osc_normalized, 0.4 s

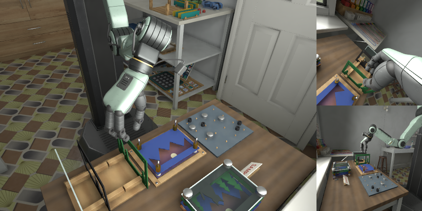R 667 -214 894, 0 0 -100, 22 -98 0, 27, tips 20 33 148, 31 79 150, 8 79 150, -13 48 80. Base. Camera 1057 -388 1304, -65 45 -61, 57 82 1

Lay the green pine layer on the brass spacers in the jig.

[0.026, -0.032, -0.012, -0.005, 0.009, -0.258, 0.53, 0.000, 0.000, 0.000, 0.000, 0.000, 0.000, 0.000, 0.000, 0.000, 0.000, 0.000, 0.000, 0.000, 0.000, 0.000]
